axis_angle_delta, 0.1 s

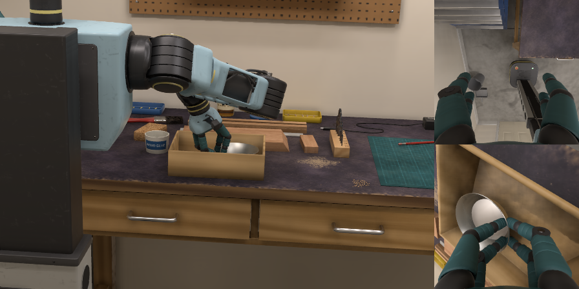R 533 -303 45, 20 -35 -91, -46 79 -41, 0, tips 18 -7 129, 19 6 130, -19 6 130, -19 -6 130. L 410 275 339, 0 0 -100, 0 -100 0, 112, tips 19 66 131, 19 -66 131, -19 -66 131, -19 66 131. Camera -1311 -427 646, 95 6 -30, 8 -100 3

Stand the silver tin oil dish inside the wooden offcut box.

right position: -0.1 0.1 -1.3; rotation: -0.10 -0.78 0.62 0.3; thumb: 0.1 2.3 -1.5; index: 0.0 -3.6 -2.8; middle: -0.1 -3.8 -3.1; ring: -0.1 3.7 -3.0
left position: 0.0 0.0 0.0
